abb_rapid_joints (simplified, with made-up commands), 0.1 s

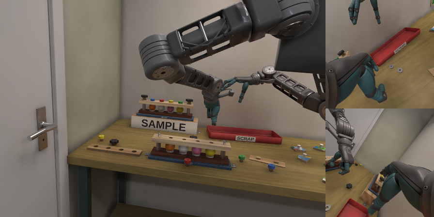R joints -29 3 30 139 72 -73 -54, 355 -261 1097, 38 32 -87, 67 55 50, 96, tips 15 -12 123, 21 106 124, 4 106 125, -13 107 122. L joints 63 33 -103 119 40 -45 36, 324 -44 980, -9 -2 -100, -42 91 2, 28, tips 16 -16 108, 16 -74 108, 6 -44 74, -10 -40 66. Torso joints 526. Base. Camera -126 874 1263, 63 -75 -22, -76 -65 6
T_ROB_R: MoveAbsJ [-29.1,2.6,29.6,138.9,72.0,-73.1,-54.1], v10, fine, tool0;
T_ROB_R: g_MoveTo 96.0;
T_ROB_R: Set_thumb [14.9,-12.0,123.1];
T_ROB_R: Set_index [21.1,105.7,124.2];
T_ROB_R: Set_middle [3.9,106.3,125.3];
T_ROB_R: Set_ring [-12.5,106.7,121.6];
T_ROB_L: MoveAbsJ [63.1,33.4,-102.7,118.7,40.0,-44.8,36.3], v10, fine, tool0;
T_ROB_L: g_MoveTo 27.8;
T_ROB_L: Set_thumb [15.6,-16.2,107.7];
T_ROB_L: Set_index [16.4,-74.2,107.5];
T_ROB_L: Set_middle [6.1,-43.8,74.5];
T_ROB_L: Set_ring [-10.1,-40.3,66.2];
Set_torso [526.4];
Set_base [0.0,0.0,0.0];

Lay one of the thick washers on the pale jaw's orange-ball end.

T_ROB_R: MoveAbsJ [-29.1,2.6,29.6,138.8,72.1,-73.1,-54.1], v10, fine, tool0;
T_ROB_L: MoveAbsJ [61.6,24.0,-102.9,109.7,42.8,-42.1,35.7], v400, fine, tool0;
T_ROB_L: g_MoveTo 19.4;
T_ROB_L: Set_thumb [16.1,-20.9,107.9];
T_ROB_L: Set_index [17.3,-69.2,106.1];
T_ROB_L: Set_middle [6.1,-43.8,73.4];
T_ROB_L: Set_ring [-10.1,-40.3,65.1];
Set_base [-0.1,-0.1,0.0];
